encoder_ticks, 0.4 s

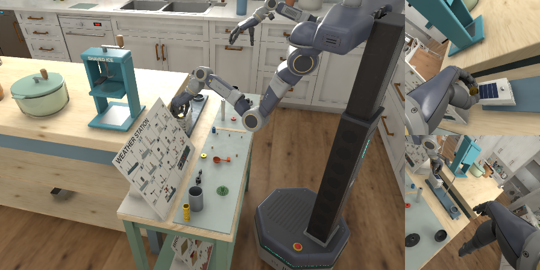R joints 41 74 -64 81 86 -68 -22, 584 -117 1118, 10 14 -98, 57 80 17, 96, tips 15 -12 123, 21 106 124, 4 106 125, -13 107 122, -28 104 102. L joints 32 31 -27 81 -13 -83 46, 554 381 916, 0 0 -100, -62 -79 0, 16, tips 17 -32 124, 24 -62 125, 7 -64 125, -9 -40 61, -21 -39 55. Torso joints 657. Base. Camera -356 1167 1705, 56 -57 -61, -73 -69 -2
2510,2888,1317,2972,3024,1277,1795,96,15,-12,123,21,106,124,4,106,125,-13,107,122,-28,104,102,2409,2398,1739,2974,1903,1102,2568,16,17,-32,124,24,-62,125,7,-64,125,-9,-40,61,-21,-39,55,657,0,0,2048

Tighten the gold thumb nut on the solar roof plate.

2508,2888,1317,2969,3023,1278,1794,96,15,-12,123,21,106,124,4,106,125,-13,107,122,-28,104,102,2574,2394,1712,2981,2280,1227,1950,2,16,-50,118,23,-53,122,6,-56,122,-9,-40,57,-21,-40,52,658,0,0,2048
